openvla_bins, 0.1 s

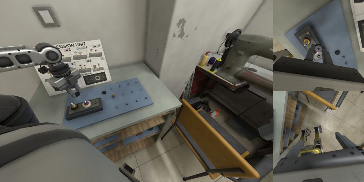R 287 93 140, 0 71 70, 87 35 -35, 110. L -314 12 474, 0 71 71, 35 -66 66, 25. Base. Head 30 45. Camera 460, 0 -71 -71

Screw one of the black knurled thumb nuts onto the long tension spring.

128 128 128 128 128 128 255 126 133 121 126 99 101 29 128 128 128 128 128
